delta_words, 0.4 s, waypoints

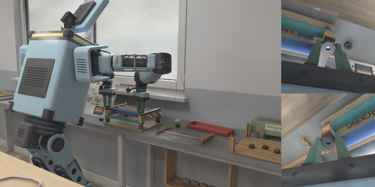R 3 382 1700, -1 100 0, -57 0 82, 29. L -221 383 1866, -1 100 1, -85 -1 53, 29. Base. Camera 1274, 0 16 99, 100 -1 0

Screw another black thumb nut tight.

R right 2 down 1 away 4 cw 48 tipright 1 close 29 L left 1 down 1 tipnear 1 cw 48 tipleft 1 close 29 B500500500
